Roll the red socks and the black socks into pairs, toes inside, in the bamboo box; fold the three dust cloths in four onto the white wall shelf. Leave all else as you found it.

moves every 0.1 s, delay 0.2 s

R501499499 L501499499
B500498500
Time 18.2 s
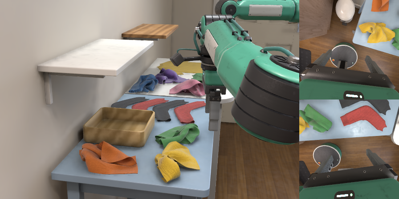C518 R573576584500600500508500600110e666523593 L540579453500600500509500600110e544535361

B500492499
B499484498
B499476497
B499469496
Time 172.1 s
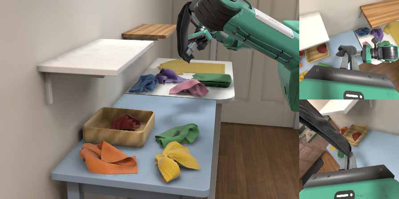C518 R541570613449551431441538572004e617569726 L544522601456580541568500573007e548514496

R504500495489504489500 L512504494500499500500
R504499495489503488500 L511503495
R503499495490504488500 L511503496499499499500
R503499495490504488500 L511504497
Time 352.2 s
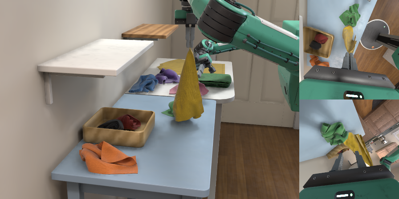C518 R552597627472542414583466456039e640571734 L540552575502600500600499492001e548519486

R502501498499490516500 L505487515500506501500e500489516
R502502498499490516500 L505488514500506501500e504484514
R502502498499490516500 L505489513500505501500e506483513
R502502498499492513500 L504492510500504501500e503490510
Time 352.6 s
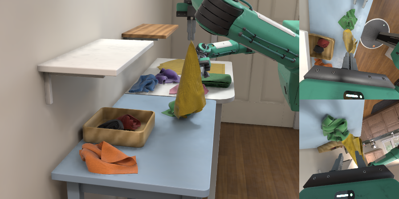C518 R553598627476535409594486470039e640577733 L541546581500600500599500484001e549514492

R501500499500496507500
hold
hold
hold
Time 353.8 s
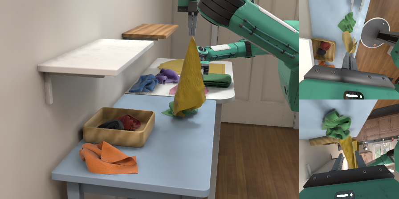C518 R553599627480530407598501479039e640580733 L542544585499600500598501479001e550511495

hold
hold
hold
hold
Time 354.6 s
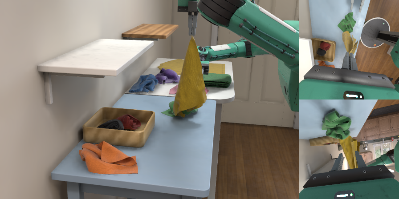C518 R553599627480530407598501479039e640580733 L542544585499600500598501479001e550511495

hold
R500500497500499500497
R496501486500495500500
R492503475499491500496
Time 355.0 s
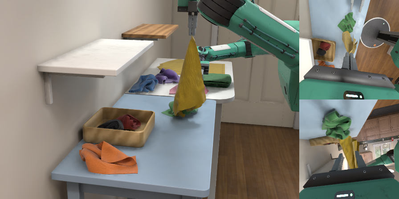C518 R553599627480530407598501480036e640580732 L542544585499600500598501479001e550511495

R490504470499489500500
R492504471499489500496
R496503474499489500500
R498504477499489500500
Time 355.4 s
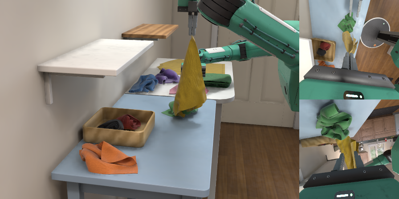C518 R549601617492529405600500492028e626586726 L542544585499600500598501479001e550511495

R500504480499489501500
R501504481499490500500
R502504482499494500500e482504488
R503504484500498500497e489503492
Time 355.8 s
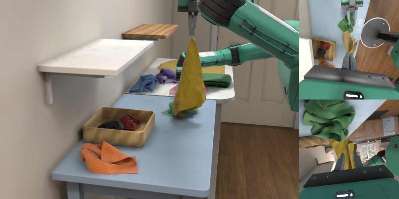C518 R549603607510527404599500510028e615591719 L542544585499600500598501479001e550511495

R504504486e494503495
R505504488 L502499499
R504502492
hold
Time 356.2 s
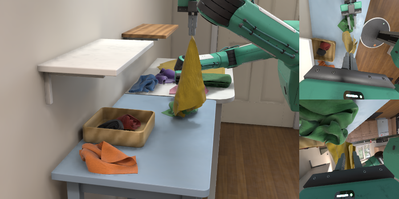C518 R550605602512527404599500512025e612592717 L542544585499600500598501479001e550511495

hold
hold
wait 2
R501501491
R501503483
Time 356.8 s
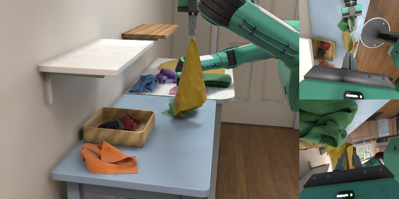C518 R550605601512527404599500512025e612592717 L542544585499600500598501479001e550511495

R502504480
R502504482
R502503484
R502502486
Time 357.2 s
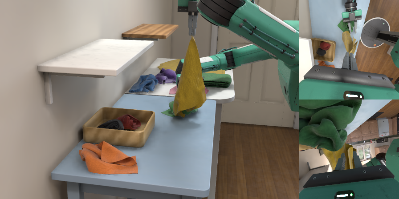C518 R551607593512527404599500512025e609594714 L542544585499600500598501479001e550511495

R503502487
R503502489
R502502493
R501500497
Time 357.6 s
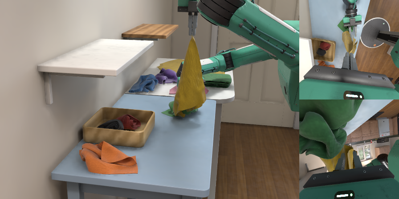C518 R551608588512527404599500512025e606595711 L542544585499600500598501479001e550511495

hold
R501499500500500500485
hold
hold
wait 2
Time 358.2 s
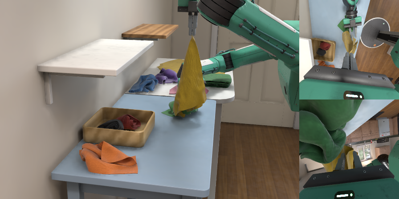C518 R552609588512527404599500512022e606595711 L542544585499600500598501479001e550511495

hold
R501499499500500500490
hold
hold
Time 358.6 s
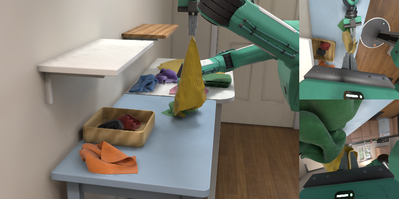C518 R552609588512527404599500512002e606595711 L542544585499600500598501479001e550511495

hold
hold
hold
hold
hold
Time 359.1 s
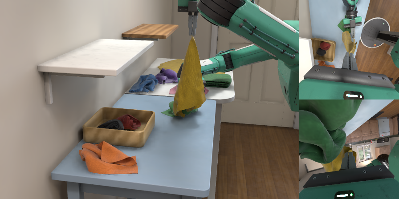C518 R552609588512527404599500512002e606595711 L542544585499600500598501479001e550511495

hold
R501495501503500500500 L500497494
R501492502506501500500 L499494489
R501489503507502500500 L499493485
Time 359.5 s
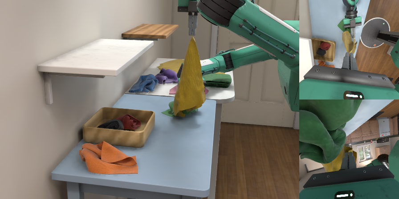C518 R552608588512528405599500512002e606594711 L542544584499600500598501479001e550511494

R502488503508502500500 L499493483
R502487504509502500500 L498493482e504500486
R502486504510502500500 L497494482e508495485
R501485504510502499500 L498494481e511491483
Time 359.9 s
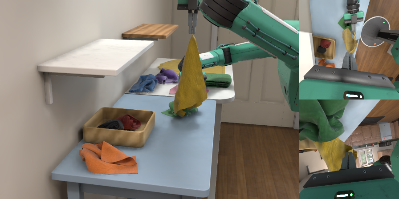C518 R552604589509539408600499509002e604584714 L541541577499600500598501479001e552511489

R501484504511502499500 L498494479e510495482
R501484503512502499500e491466500 L497496479e506501483
R500484503512503499500e491465499 L496498478e504505484
R499483503513503500500 L495498477e504506483
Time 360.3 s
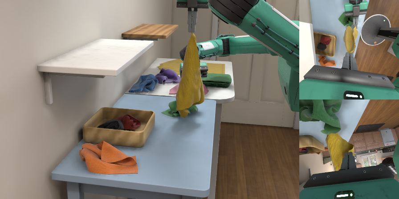C518 R552598591506553416600496505002e601572715 L540539569499600500598501479001e556509481

R499483502513502500500 L496499477e504508482
R497482501513502499500 L495501476e504508482
R496482501513503499500 L494503475e505508482
R495483499513503499500 L493504475e508505481
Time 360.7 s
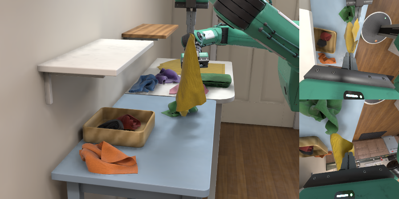C518 R550591593504568427600495501002e596557713 L537539559499600500598501479001e558511473

R494483499514503499500 L492505475e512500481
R493483497514503500500 L491506475e510503482
R492483496514503500500 L490507475e507508483
R489484495514503499500 L489509475
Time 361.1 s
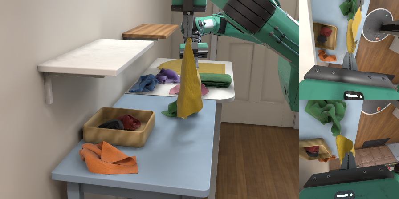C518 R547584592501581442600495495002e591543706 L533542549499600500598501479001e563513464

R488485494513503499500 L487510476
R487485493513503499500 L486511477
R486485493513503500500 L485512477
R484486492512503500500 L485512478
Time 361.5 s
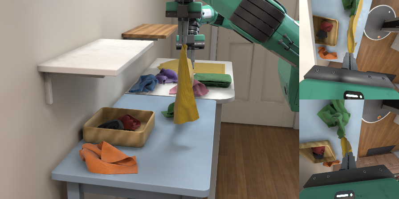C518 R542577590500591459599495490002e585531695 L528546538499600500598501479001e565518457

R483487492512503500500 L484512479
R482487493512503500500 L483512482e502508493
R482487493511503500500 L483513484e501507495
R482488493510502500500 L484512486e500508496
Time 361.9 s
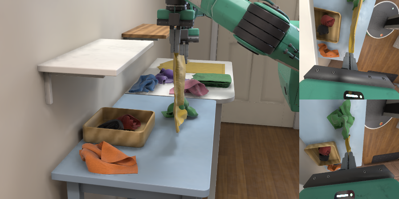C518 R534572587499597476599497485002e580522682 L520552529500600500598500479001e566523453

R482490493510502500500 L484511487e498508498
R482490494509502500500 L483510488e498507499
R483490494508502500500 L484510490500500500500
R484492496507502500500 L486509492
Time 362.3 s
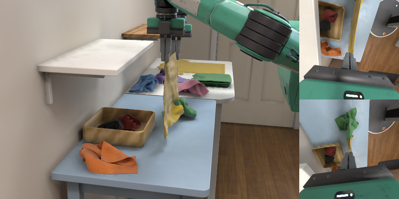C518 R525567583499600492598499481002e576516667 L512558522500600500598500479001e566526451

R486493497507502500500 L488507494
R492495498 L493504497
hold
hold
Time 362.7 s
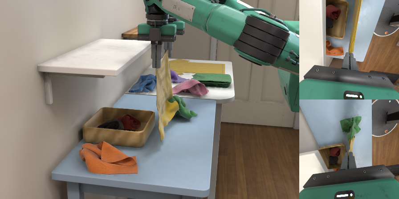C518 R519565581500600500598500479002e575514658 L507561520500600500598500480001e565528451

hold
hold
hold
L501499501
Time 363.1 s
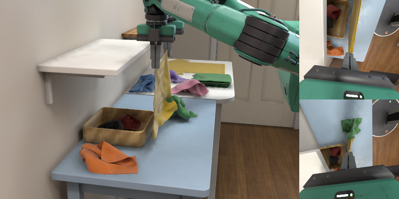C518 R520565581499600500598501479002e575514658 L507561520500600500598500480001e565528451

L501498502
hold
hold
L502499501
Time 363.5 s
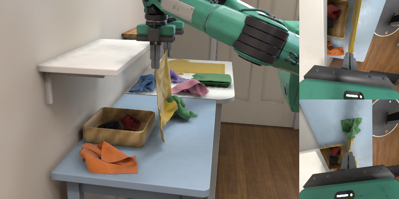C518 R520565581499600500598500479002e575514658 L507561520500600500598500480001e565528451

hold
hold
hold
hold
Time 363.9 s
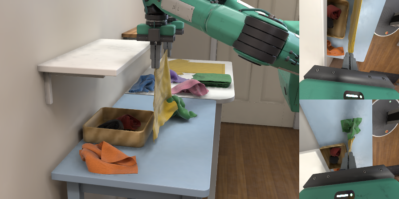C518 R520565581499600500598500479002e575514658 L507561520500600500598500480001e565528451

hold
hold
hold
hold
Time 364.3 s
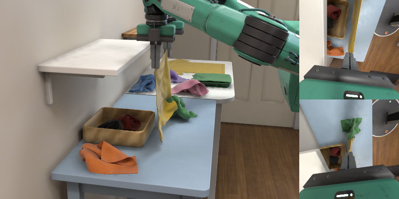C518 R520565581499600500598500479002e575514658 L507561520500600500598500480001e565528451

hold
hold
hold
hold
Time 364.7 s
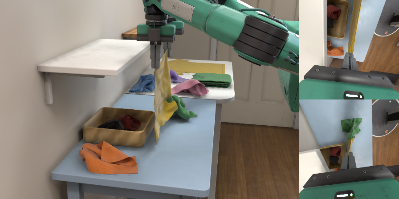C518 R520565581499600500598500479002e575514658 L507561520500600500598500480001e565528451

hold
hold
hold
R507499499 L506499498
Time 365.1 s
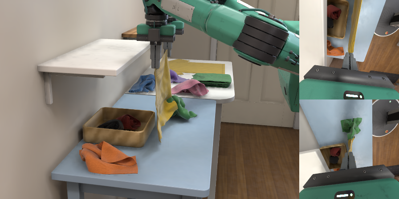C518 R520565581499600500598500479002e575514658 L507561520500600500598500480001e565528451

R512500496 L512499496
R516499494 L516499494
R518499493 L519500493
R520500493 L520500493
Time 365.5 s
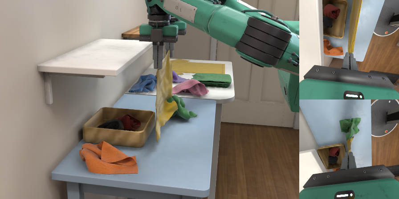C518 R524565579499600500598501479002e575513658 L512561518499600500598501480001e567529448

R522501492 L521500492e511502488
R523500491 L523500491
R524500491 L524500490
R525500490e503494498 L525500490
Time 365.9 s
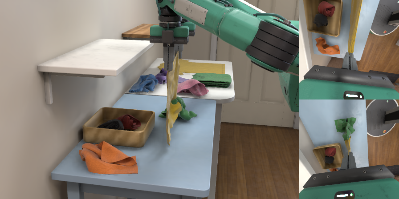C518 R532565576499600500598501479002e576511659 L519562515499600500598501480001e573530443

R525500490 L525500490
R525500490 L525500490
R526501490 L525500490
R525500491 L525499491
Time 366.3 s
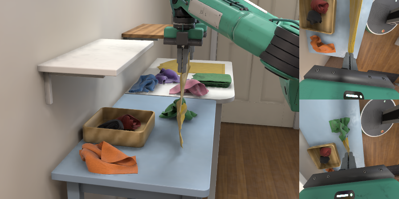C518 R542566571499600500598501479002e578509658 L529562510499600500598501480001e579534437

R524500491 L524499491
R523500491 L523500491
R522500491500500499500 L522500491
R521500492 L521500492
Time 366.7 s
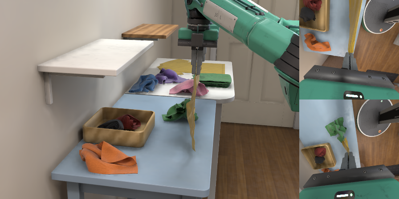C518 R552566567499600500598501479002e579507657 L539563506499600500598501480001e585537431

R520500493 L519500493
R517500494 L517500494e512503493
R514499495 L514499496
R508499498 L509499498
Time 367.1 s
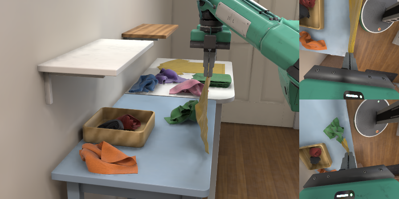C518 R560567563500600500598500479002e579505655 L548563503499600500598501480001e591540428

R503499500
hold
hold
hold
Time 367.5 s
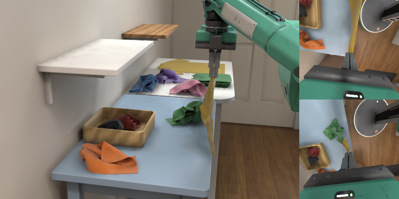C518 R561567563500600500598500479002e579505655 L549563502500600500598500480001e592540427

hold
R502499501
R502499502
hold
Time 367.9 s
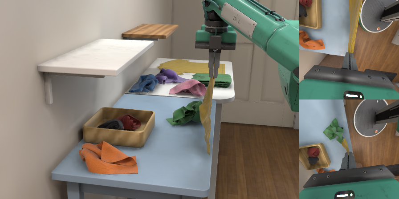C518 R561567563500600500598500479002e579505655 L549563502500600500598500480001e592540427

hold
hold
hold
hold
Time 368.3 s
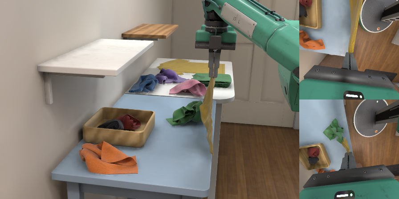C518 R561567563500600500598500479002e579505655 L549563502500600500598500480001e592540427

hold
hold
hold
hold
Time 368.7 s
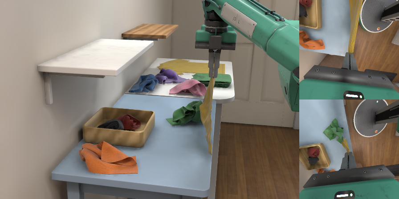C518 R561567563500600500598500479002e579505655 L549563502500600500598500480001e592540427

hold
hold
hold
hold
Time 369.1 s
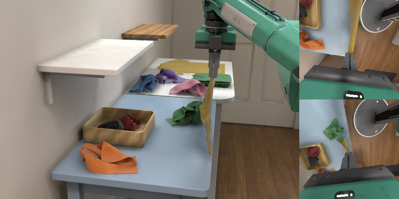C518 R561567563500600500598500479002e579505655 L549563502500600500598500480001e592540427

hold
R500499494 L500499494
R499500488e499498486 L499500487
R497502485 L497502485
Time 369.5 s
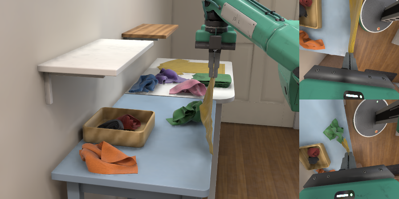C518 R561567562500600500598500479002e579505654 L549563501500600500598500480001e593541427

R497503487 L497503487
R496504491 L495504491
R494505494 L494504494
R492506495 L493506496
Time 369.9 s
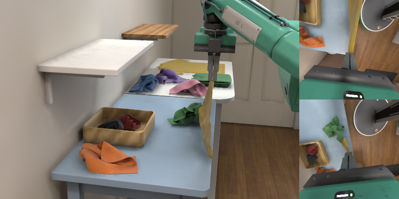C518 R559569556500600500598500479002e578505648 L546565495500600500598500480001e596544425

R491508497 L491508497
R488511499 L488511498
R486513500 L486512500
R485513502500500502500 L485513502500500502500
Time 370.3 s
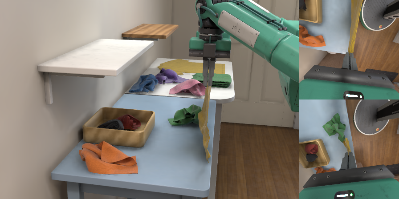C518 R554573555500600500598500479002e576508646 L541569494500600500598500480001e596545425

R485513503500500503500 L485513503500500503500
R485515503501501504500 L485514503501500503500
R483517504501501504500 L484516504501500504500
R482517504501500504500 L482517505501500504500
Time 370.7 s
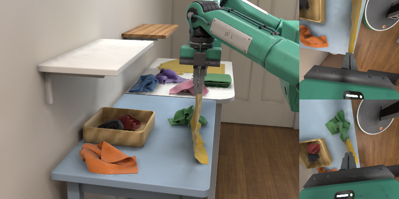C518 R548578556497600500598503479002e574511645 L535575494497600501598503480001e594546426

R482517505500500503500 L482517506501500504500
R482517505500500503500 L482517506500500503500
R481518506500500503500 L482517505500500503500e493496504
R481517506501500504500 L482517505501500503500e493497504
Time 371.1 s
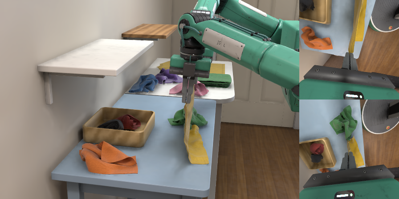C518 R539587557492600501597508479002e572515645 L526584497492600502598508480001e591546427

R482517506501500504500 L482516505501500504500
R483515505501500504500 L483515506501501504500
R483515505500500504500 L483514505500500504500
R483514505500501504500 L483513505500500504500
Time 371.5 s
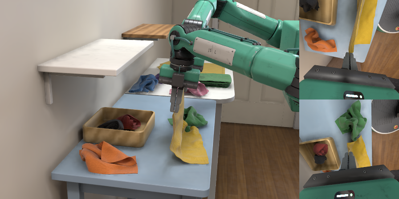C518 R530595559487599503597513480002e570519644 L518591498487599503597513479001e588546429

R483513505501501505500 L483513505501500505500
R484512504501500505500 L484512504501500505500
R484511504501500505500 L485511504501500505500
R484511505501500505500 L484510504501500505500
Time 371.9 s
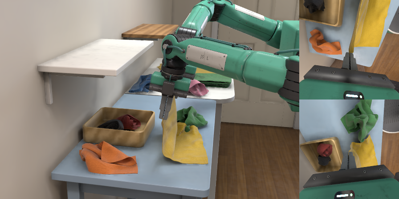C518 R524600561482598504596519479002e569522643 L511596500482598504596518480001e585547430

R486509504501500505500 L485509504501500505500
R491505503 L492505503
hold
L501499501
